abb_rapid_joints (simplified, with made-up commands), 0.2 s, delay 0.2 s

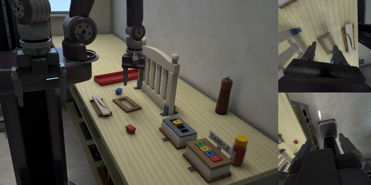R joints -36 12 18 105 0 45 36, 347 23 265, 0 0 -100, 0 -100 0, 94. L joints 91 12 30 134 1 4 57, 57 409 140, 0 0 -100, -52 -85 0, 55. Torso joints 738. Base. Camera 996 -10 568, -82 39 -42, 41 91 5
T_ROB_R: MoveAbsJ [-36.3,11.6,18.4,105.3,0.0,44.7,36.3], v10, fine, tool0;
T_ROB_R: g_MoveTo 94.0;
T_ROB_L: MoveAbsJ [91.0,12.1,29.8,133.9,0.9,4.2,56.5], v10, fine, tool0;
T_ROB_L: g_MoveTo 55.1;
Set_torso [737.6];
Set_base [0.0,0.0,0.0];

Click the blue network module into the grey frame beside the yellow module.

T_ROB_R: MoveAbsJ [-35.9,12.1,18.4,104.9,0.1,44.8,35.8], v300, fine, tool0;
T_ROB_L: MoveAbsJ [90.3,12.0,29.8,134.1,-0.1,4.1,58.1], v300, fine, tool0;
Set_base [-93.0,11.5,-0.6];
